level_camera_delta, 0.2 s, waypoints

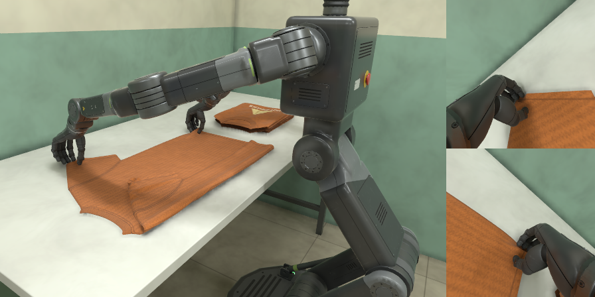R -101 466 1369, 0 100 0, -83 0 55, 24, tips 16 30 122, 21 68 124, 4 70 125, -12 69 122, -28 71 109. L -471 465 1027, 0 100 1, 83 0 -56, 25, tips 16 -30 122, 21 -69 125, 4 -72 124, -12 -70 122, -28 -72 109. Base. Camera 481, 1 37 93, 100 -3 0

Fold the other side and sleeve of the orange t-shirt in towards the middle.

R502501500500500500476t502527489i499484496m500490497r500496500l500496500 L502501498500500500475t503472489i499517495m500510497r500503500l500504500 B500500500
